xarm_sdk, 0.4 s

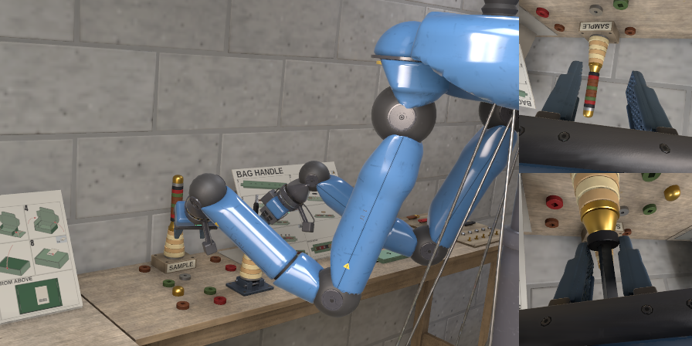R 556 87 155, 61 26 -75, -39 92 0, 30. L 552 301 189, 68 -39 -62, 50 87 0, 49. Base. Camera -514 1198 622, 68 -71 -20, -71 -70 8
right.set_servo_cartesian([555.9, 87.1, 154.9, 179.8, 41.8, -157.4])
right.set_gripper_position(268)
left.set_servo_cartesian([551.6, 300.6, 189.2, 179.7, 51.9, 149.7])
left.set_gripper_position(440)
base.move(0.0, 0.0, 0.0)

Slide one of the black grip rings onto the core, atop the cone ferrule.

right.set_servo_cartesian([555.9, 87.1, 153.2, 179.9, 41.8, -157.3])
right.set_gripper_position(386)
left.set_servo_cartesian([551.5, 300.6, 189.2, 179.6, 51.9, 149.8])
base.move(0.0, 0.1, 0.0)
